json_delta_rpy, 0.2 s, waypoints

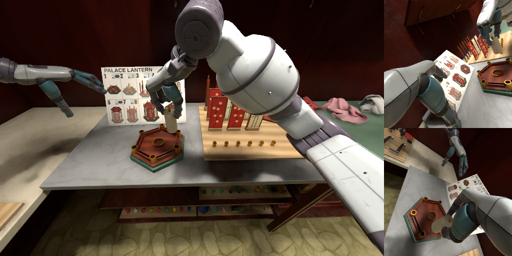R 638 65 205, 12 -9 -99, 50 87 -2, 19, tips 22 31 153, 23 85 154, 9 56 79. L 725 395 206, 25 -24 -94, -66 66 -35, 119, tips 22 14 152, 30 -130 154, 6 -130 154. Base. Head -1 39. Camera 266 -2 433, 78 -2 -63, -2 -100 0

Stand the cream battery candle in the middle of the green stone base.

{"right": {"position": {"x": 16.2, "y": 42.8, "z": -26.0}, "rotation": {"roll": 0.5, "pitch": -0.5, "yaw": 0.1}, "grip": 0.03, "thumb": {"thumb_x": 0.9, "thumb_y": 16.5, "thumb_z": -3.9}, "index": {"index_x": 1.9, "index_y": -16.0, "index_z": -4.0}, "middle": {"middle_x": 0.0, "middle_y": 0.0, "middle_z": -0.1}}, "left": {"rotation": {"roll": -0.1, "pitch": 0.1, "yaw": 0.1}}}
